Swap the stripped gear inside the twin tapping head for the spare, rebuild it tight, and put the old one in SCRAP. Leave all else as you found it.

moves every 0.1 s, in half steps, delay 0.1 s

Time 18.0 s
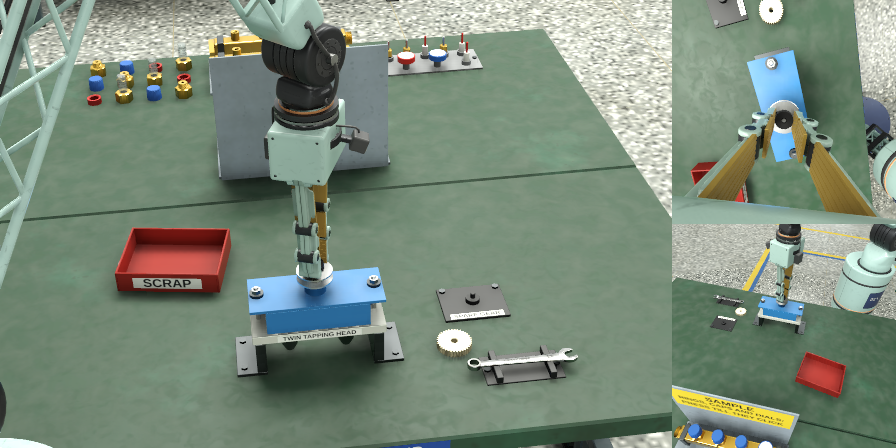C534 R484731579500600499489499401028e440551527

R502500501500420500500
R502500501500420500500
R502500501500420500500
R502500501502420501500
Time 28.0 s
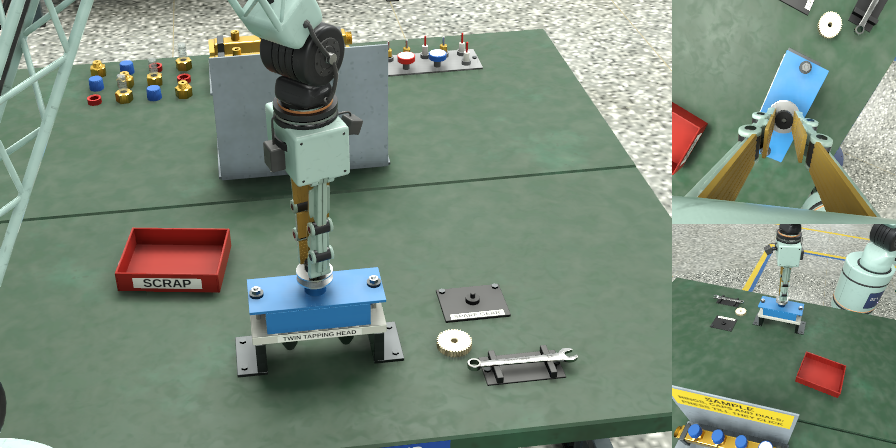C534 R484731579500600500554500416028e440550526

R500500500500420500500
R500500500500420500500
R500500500500422500500
R499500502500422500500
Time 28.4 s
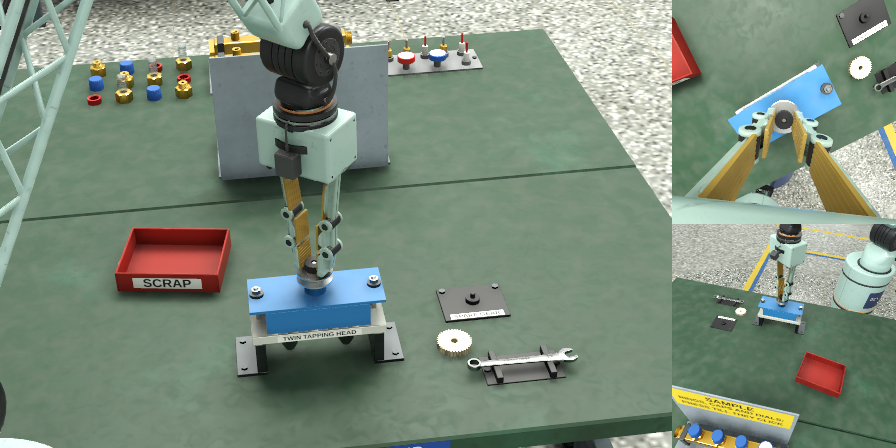C534 R484731579500600500592500461028e440550526

R499500502500420500500
R499500502500420500500
R500500500500420500500
R500500500500420500500
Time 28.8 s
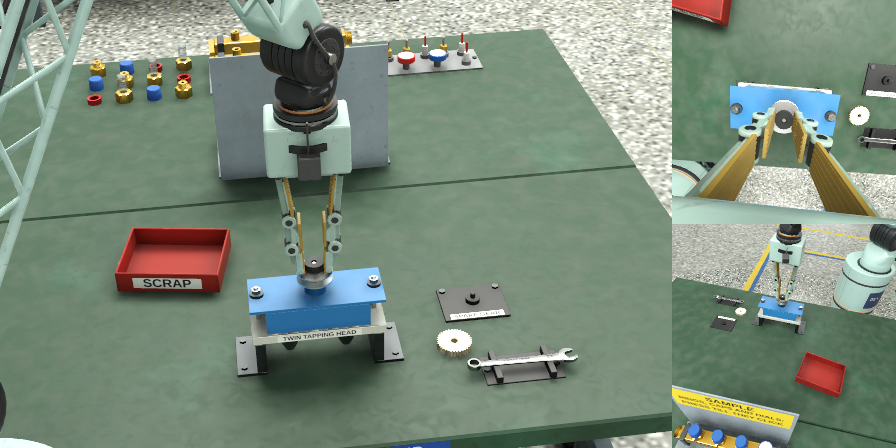C534 R484731579500600500598500522028e440550526

R499500502500420500500
R499500502500420500500
R499500502500420500500
R499500502500422500500
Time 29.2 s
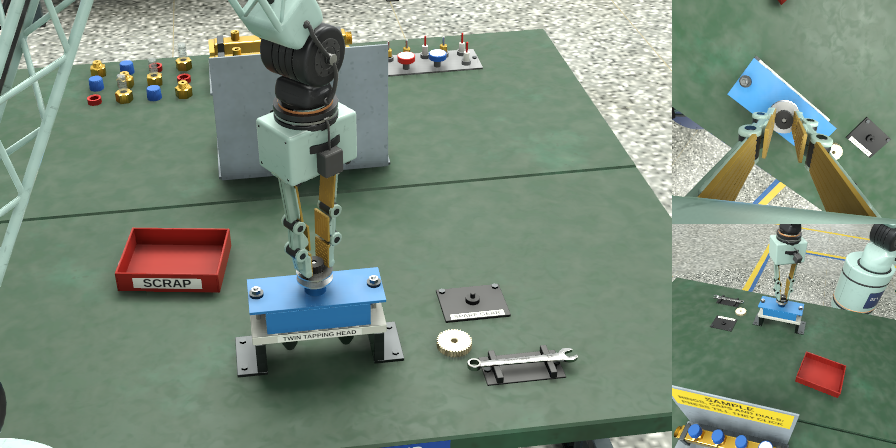C534 R484730579500600500567500574028e440550526

R499500502500422500500
R499500502500420500500
R499500502500420500500
R499500502500420500500
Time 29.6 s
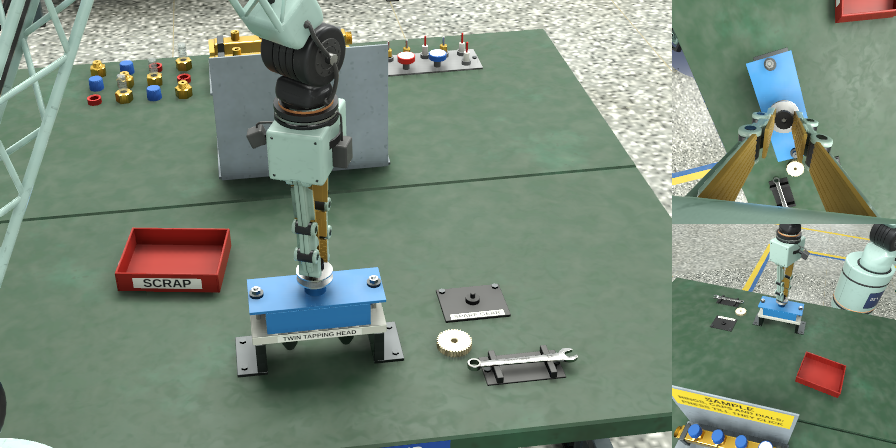C534 R484730579500600500513500599028e440550526

R499500502500420500500
R499500502500420500500
R499500502500422500500
R499500502500438500500
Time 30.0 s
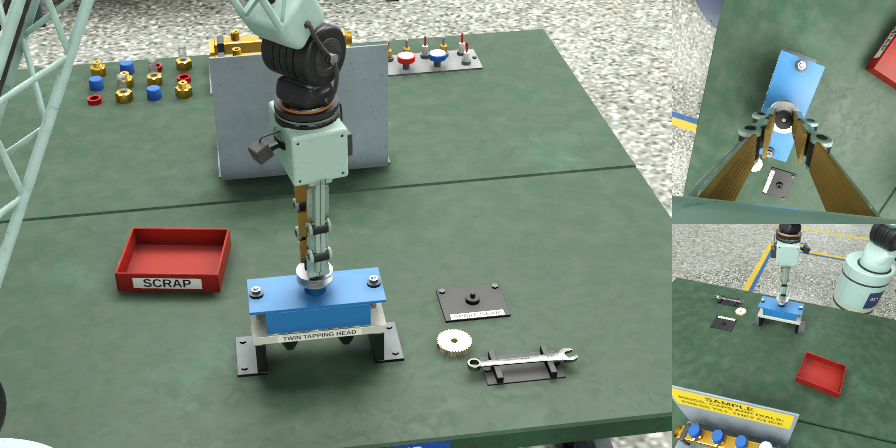C534 R484730579500600500454500589028e440550526

R500500500500458500500
R500500500500478500500
hold
hold
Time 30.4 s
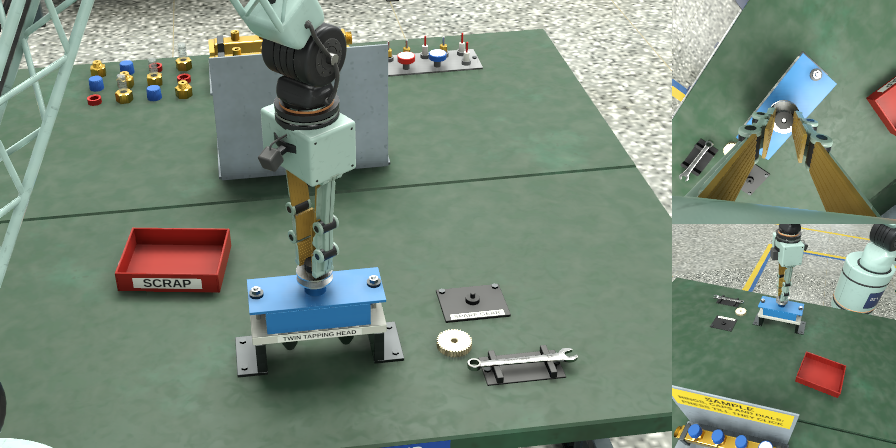C534 R484730579500600500438500578028e440550526

R499500502500500500512
hold
hold
R500500500
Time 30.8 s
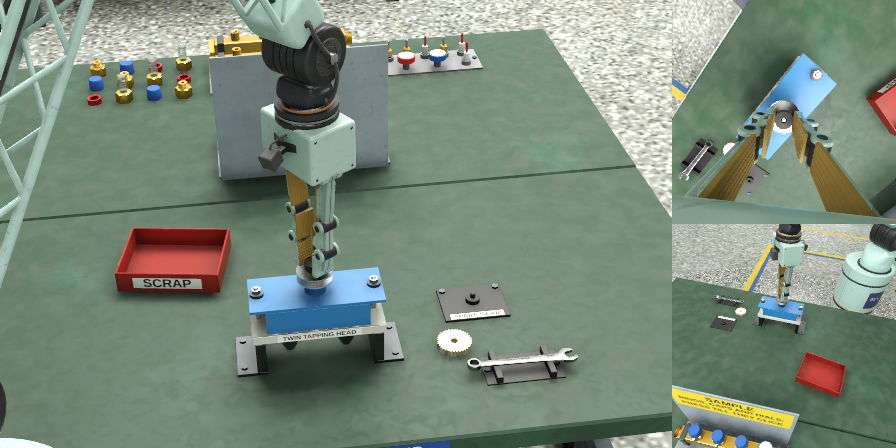C534 R484730580500600500438500578041e440550526

hold
hold
R500500500500506500500
R500500500500534500500
R500500500500564500500
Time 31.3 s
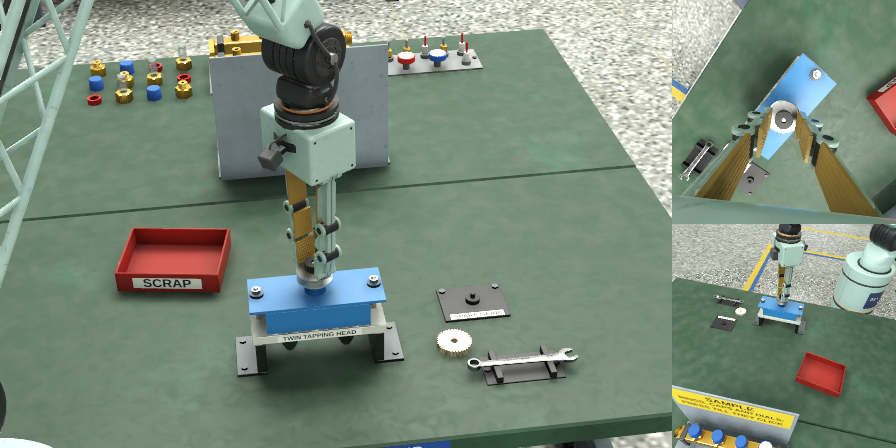C534 R484730580500600500442500581040e440550526

R500500500500578500500
R500500500500580500500
R500500500500580500500
R500500500500580500500
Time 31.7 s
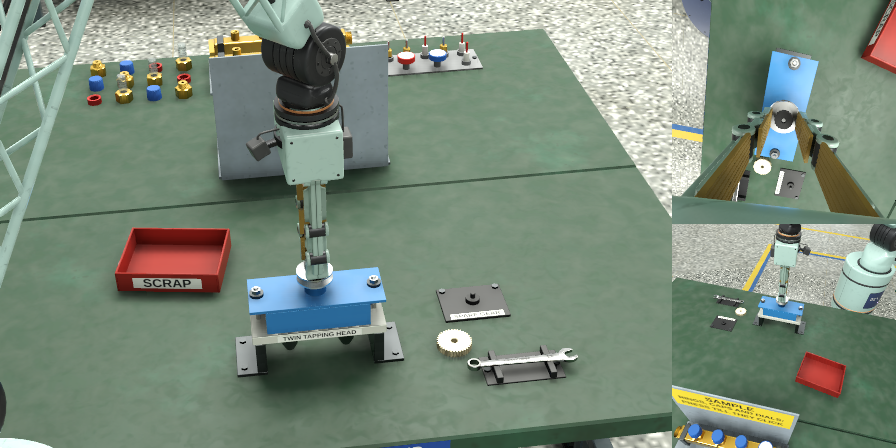C534 R484730580500600500496500600040e440550526

R500500500500580500500
R500500500500580500500
R500500500500580500500
R500500500500578500500
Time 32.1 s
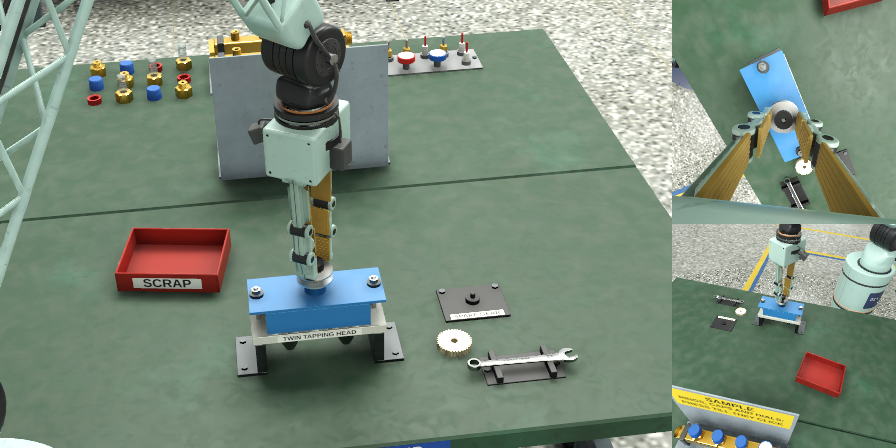C534 R484730580500600500555500584040e440550526

R500500500500578500500
R500500500500580500500
R500500500500580500500
R500500500500580500500
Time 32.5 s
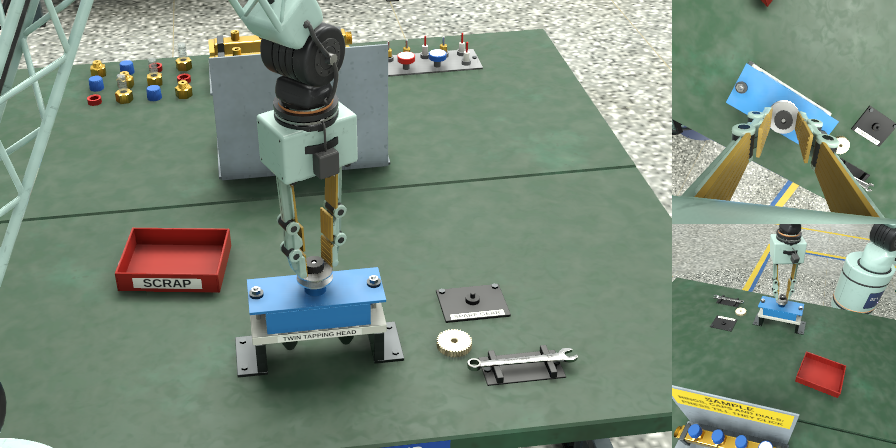C534 R484730580500600500593500537040e440550526

R500500500500580500500
R500500500500578500500
R500500500500580500500
R500500500500580500500
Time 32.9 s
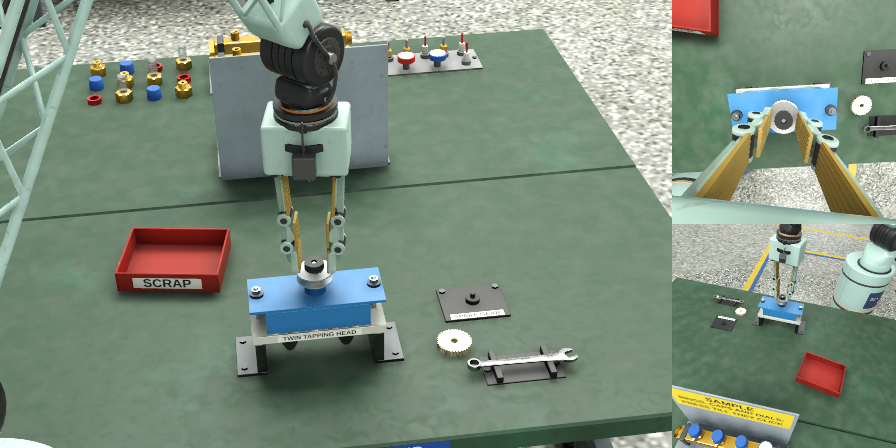C534 R484730580501600500597500478040e440550526

R500500500499578502500
R500500500499580502500
R500500500500580500500
R500500500500580500500
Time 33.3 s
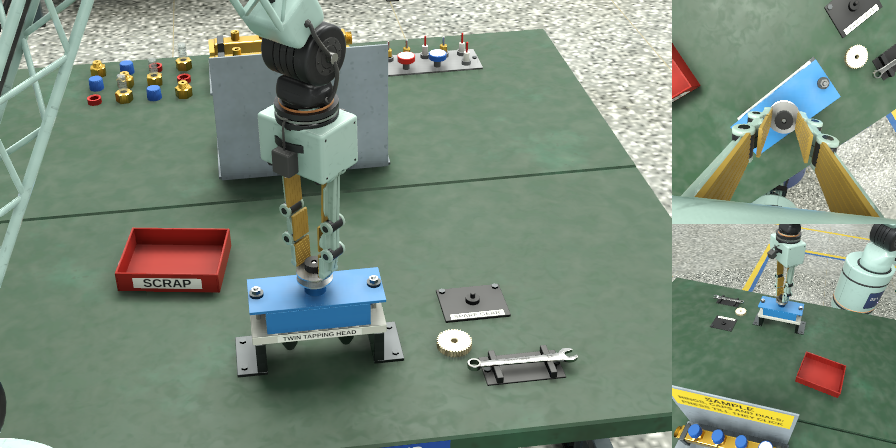C534 R484730579500600500567500425040e440550526

R500500500500578500500
R500500500500580500500
R498500499500580500500
R500500500500580500500
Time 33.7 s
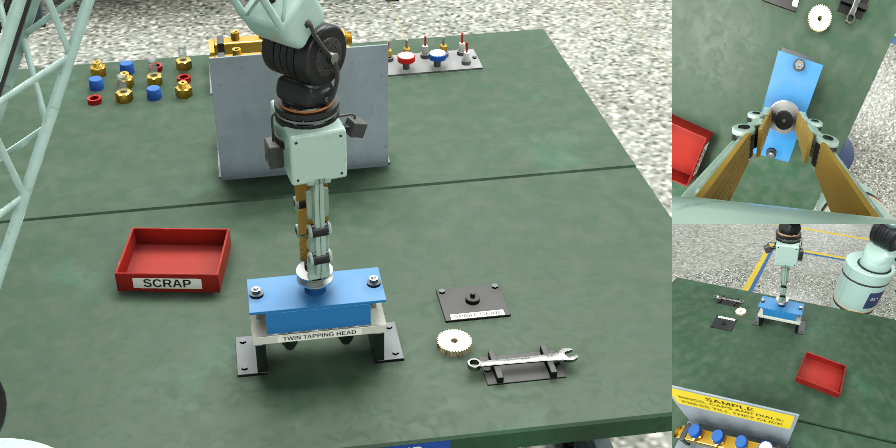C534 R484730579500600500512500401040e440550526

R500500500500580500500
R500500500500580500500
R500500500500580500500
R500500500500578500500
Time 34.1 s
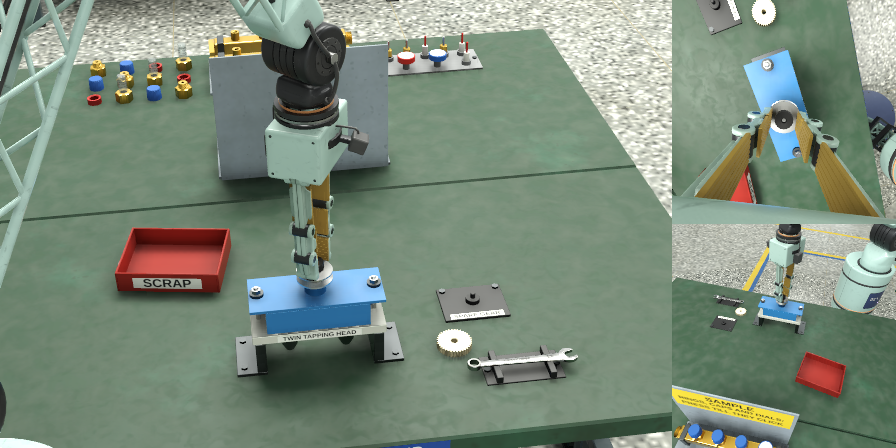C534 R484730579500600500453500412040e440550526

R500500500500578500500
R500500500500580500500
R500500500500580500500
R500500500500578500500
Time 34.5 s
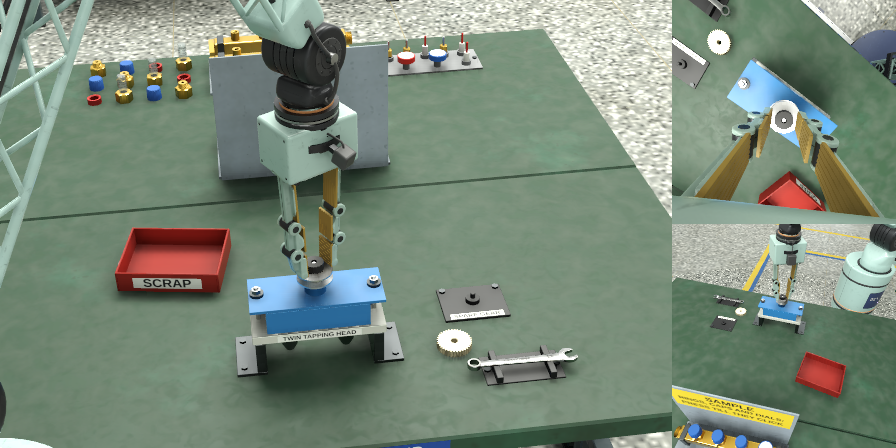C534 R484730579500600500411500455040e440550526

R500500500500580500500
R500500500500580500500
R500500500500574500500
R500500500500556500500
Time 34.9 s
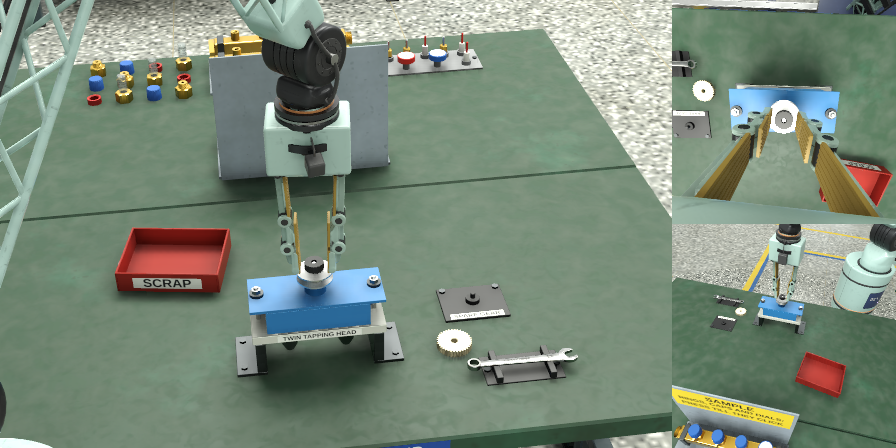C534 R484730579500600500401500514040e440550526

R500500500500538500500
R500500500500518500500
hold
hold
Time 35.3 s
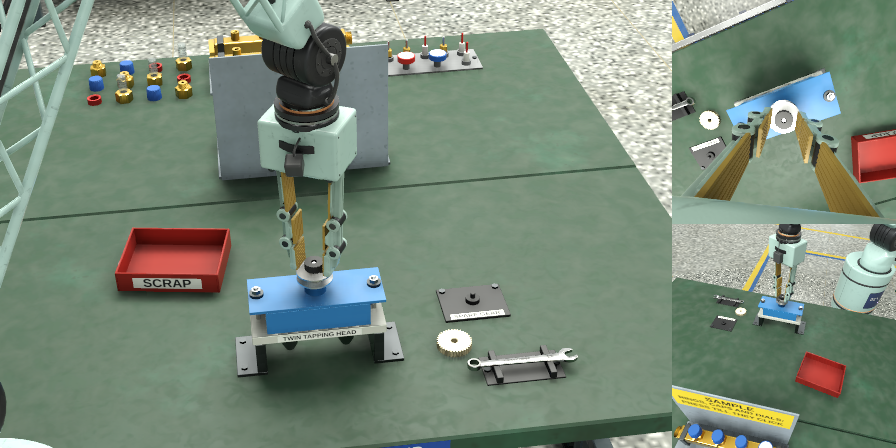C534 R484730580500600500407500537040e440550526

R500500500500500500460
hold
hold
hold
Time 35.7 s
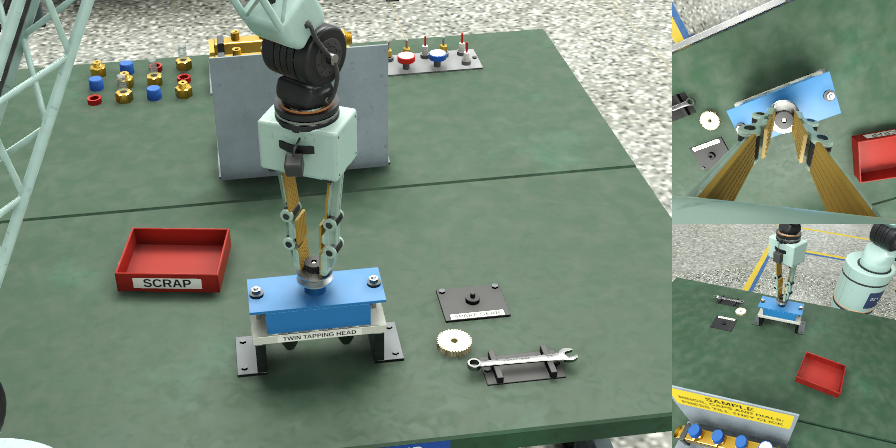C534 R484730580500600500407500537029e440550526

hold
hold
R500500500500490500500
R500500500500458500500
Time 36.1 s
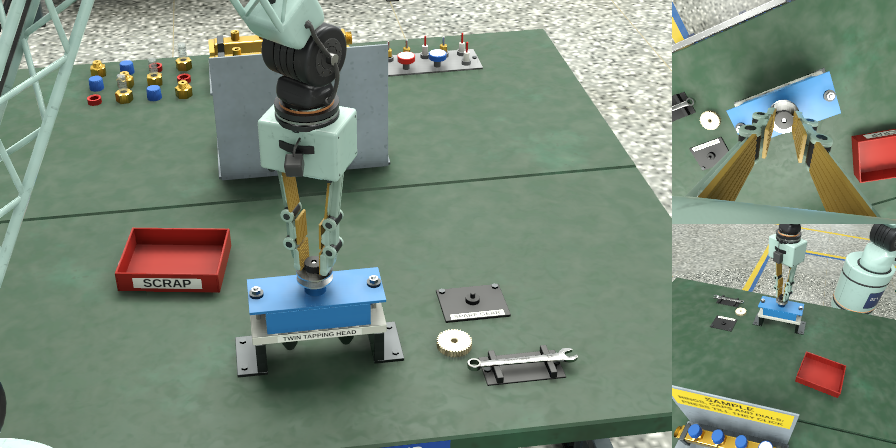C534 R484730580500600500406500534028e440550526

R500500500500430500500
R500500500500422500500
R500500500500422500500
R500500500500420500500
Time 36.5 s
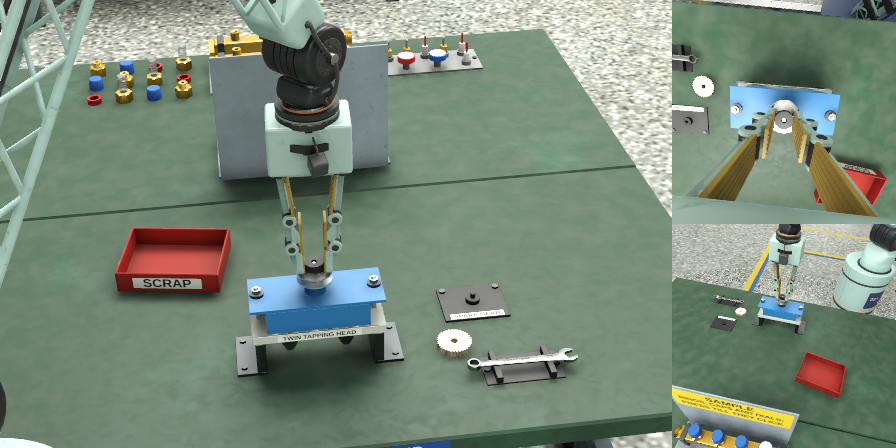C534 R484730580499600500402499479028e440550526

R500500500500420500500
R500500500500422500500
R500500500500420500500
R500500500500420500500
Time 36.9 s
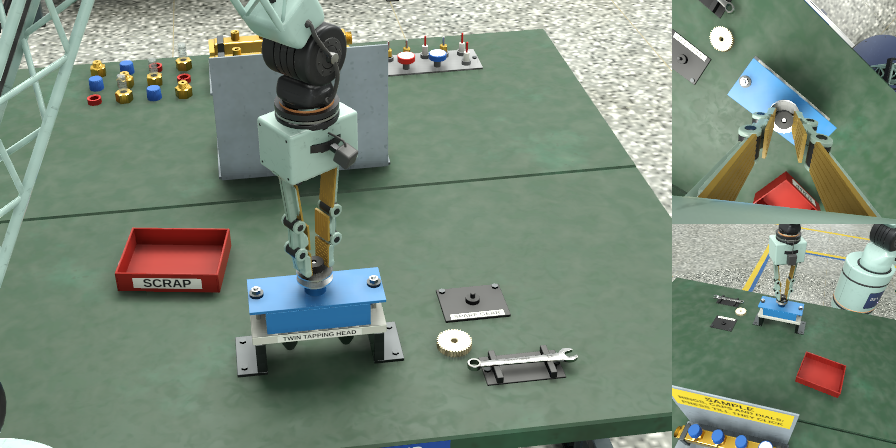C534 R484730580500600500432500426028e440550526

R500500500500422500500
R500500500500420500500
R500500500500420500500
R500500500500420500500
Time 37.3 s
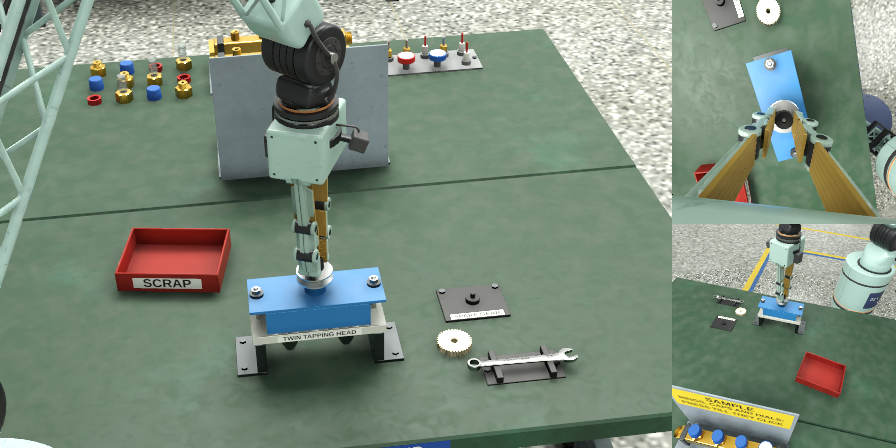C534 R484730579500600500487500401028e440550526

R500500500500422500500
R500500500500420500500
R502500501500420500500
R502500501500420500500
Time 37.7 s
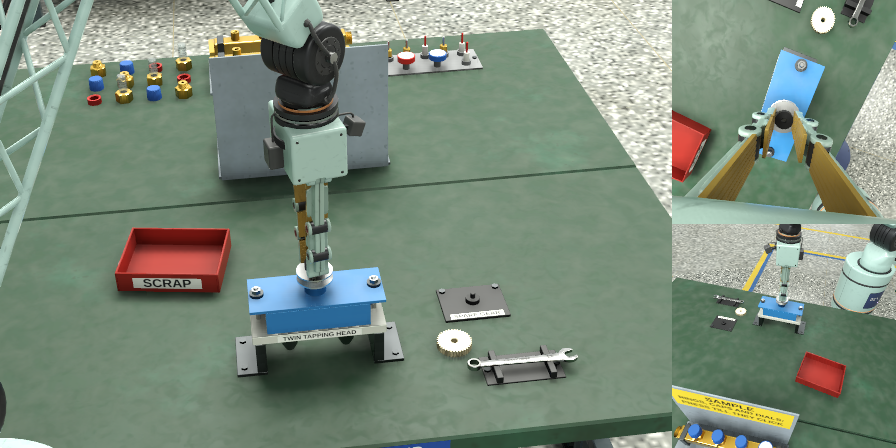C534 R484730579500600500546500411028e440550526

R502500501500420500500
R499500502500420500500
R499500502500422500500
R501500503500420500500
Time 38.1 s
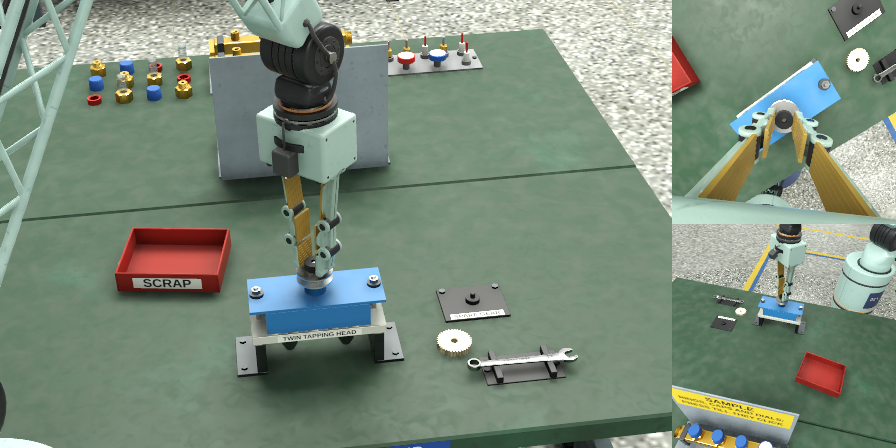C534 R484730579500600499588499453028e440550526

R502500501500420500500
R501500503500420500500
R499500502500420500500
R499500502500422500500
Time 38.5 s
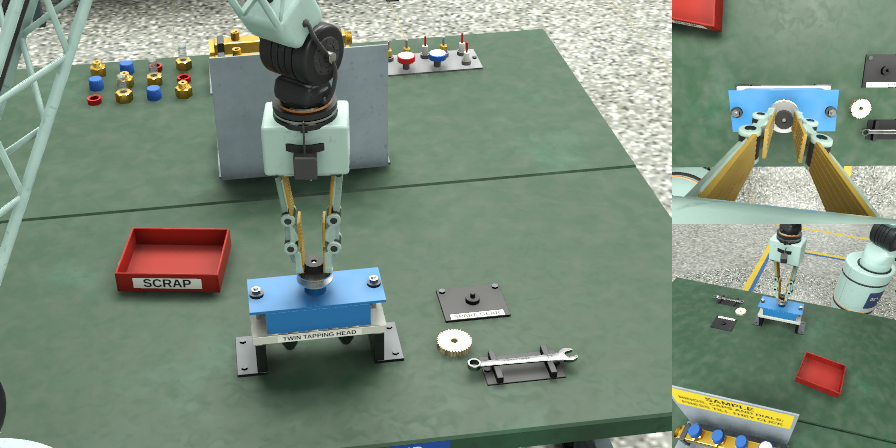C534 R484730579501600500599499513028e440550526

R499500502500420500500
R499500502499420502500
R499500502500422500500
R499500502500420500500
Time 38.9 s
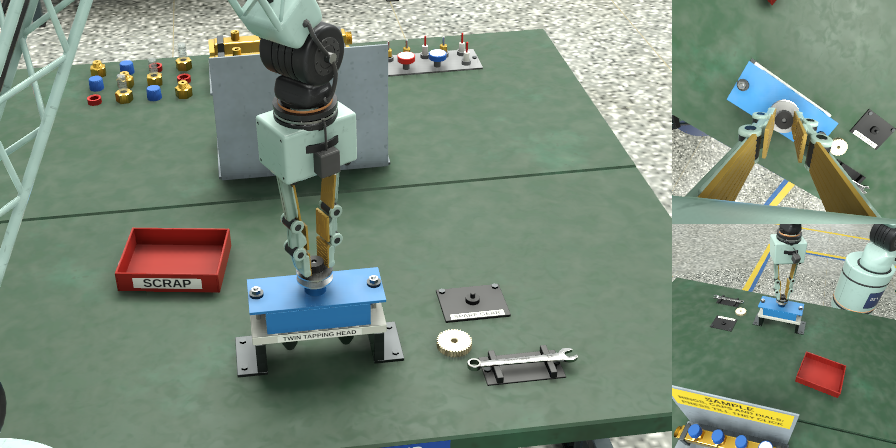C534 R484730579501600500574499567028e439550526

R499500502499420502500
R499500502500420500500
R499500502500420500500
R499500502500420500500
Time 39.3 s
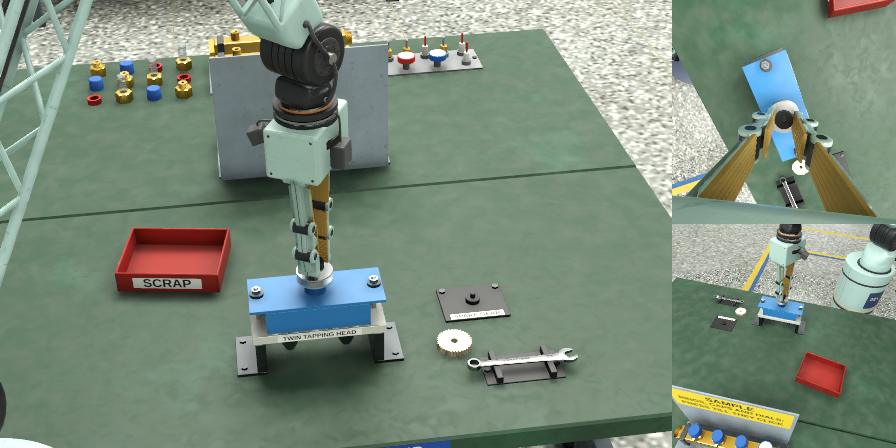C534 R484730579500600500522500598028e440550526

R499500502500420500500
R499500502500422500500
R499500502500422500500
R499500502500428500500
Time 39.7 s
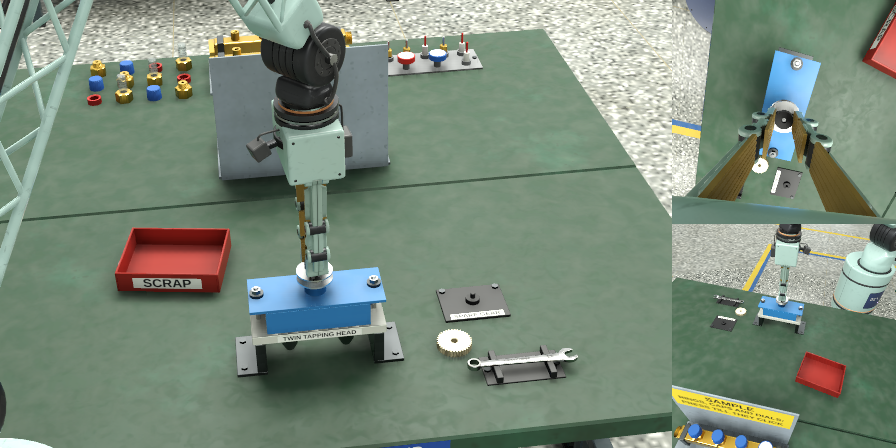C534 R484730579500600501462500593028e440550526

R499500502500446500500
R500500500500468500500
R499500502500486500500
R500500500500496500500
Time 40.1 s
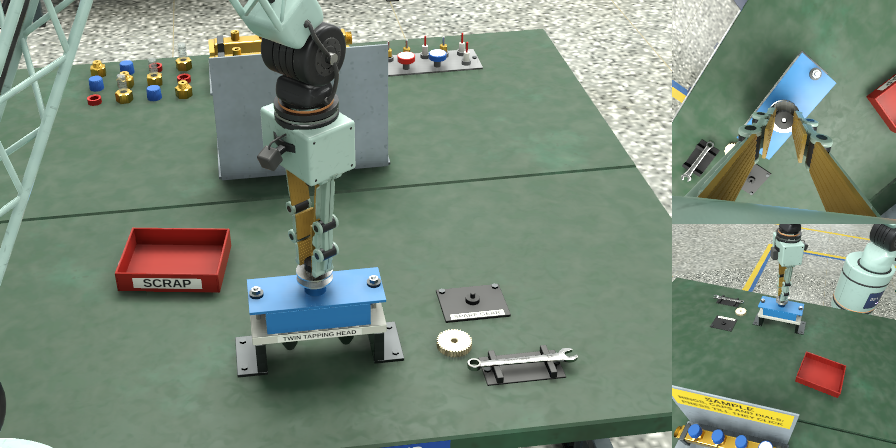C534 R484730579500600501438499578028e440550526

hold
hold
R499500502498502499512
hold
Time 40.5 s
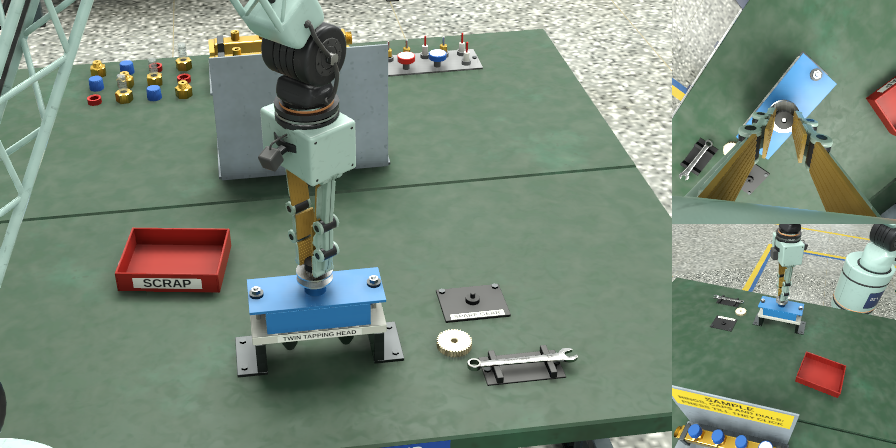C534 R484730580500600500438500578030e440550526

R500500500500500500500
hold
R500500500500516500500
R500500500500548500500
